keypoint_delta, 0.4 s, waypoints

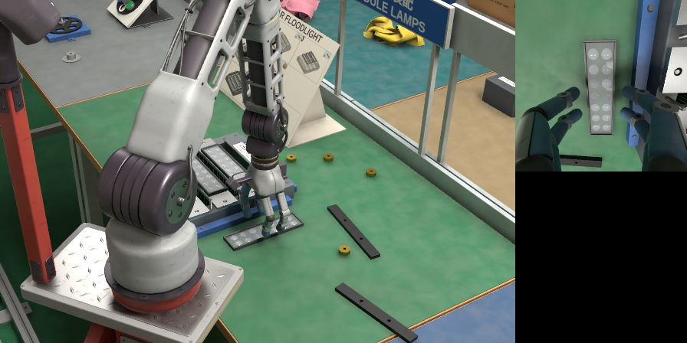R 15 1089 1419, -1 100 -1, -51 0 86, 60, tips 19 -38 147, 18 38 147, -18 38 147, -18 -38 146. Base. Camera 1128, 0 56 83, 100 0 0

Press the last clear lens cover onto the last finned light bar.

R499508500504499496500499504t500500500i500500500m500500500r500501500
